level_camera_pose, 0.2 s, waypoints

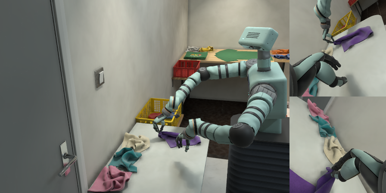R 56 818 1518, -3 100 -1, -98 -3 -20, 0, tips 10 25 104, 17 36 103, 6 39 105. L 177 788 1271, -2 100 4, 53 4 -85, 32, tips 13 -17 104, 18 -61 105, 3 -62 105. Base. Camera 997, -1 36 93, 100 3 0
R514705629497600499402497480000t500500500i500500500m500500500 L544697568498600504553504415032t500500500i500500500m500500500 B500500500

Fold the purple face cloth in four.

R510708631496600499402496479000t505521493i499489495m498492496 L546698571498600504557504418032t499500501m501500500
